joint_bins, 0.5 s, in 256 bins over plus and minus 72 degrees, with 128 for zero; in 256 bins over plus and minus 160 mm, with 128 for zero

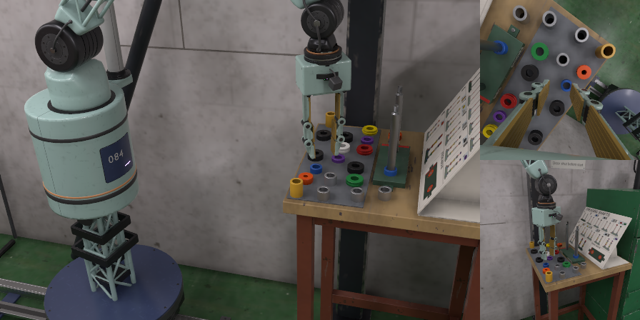R joints -10 38 111 1 30 60, 743 133 939, 2 1 -100, -78 -63 -2, 49. Torso joints 144. Base. Camera 1267 -1086 1653, -47 73 -49, 86 51 -5

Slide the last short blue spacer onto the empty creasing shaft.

129 127 132 128 125 130 71 128 128 128 128
